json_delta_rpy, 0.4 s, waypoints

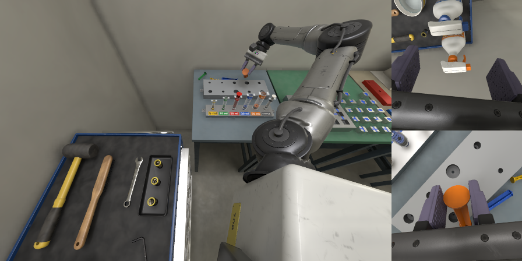R 128 -764 155, 28 47 -83, 94 -32 14, 33. L 378 367 500, 0 0 -100, 0 100 0, 94. Base. Head -71 60. Camera 182 -63 605, 16 -48 -86, -95 -32 0

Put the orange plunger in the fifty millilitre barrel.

{"right": {"position": {"x": -32.4, "y": 45.9, "z": 41.5}, "rotation": {"roll": 15.3, "pitch": -2.1, "yaw": 29.9}, "grip": 0.29}, "left": {"position": {"x": 0.2, "y": -0.1, "z": -0.1}}, "base": {"forward": -0.1, "left": 0.0, "turn_left": 0.0}, "head": {"pan": 0.1, "tilt": 0.0}}
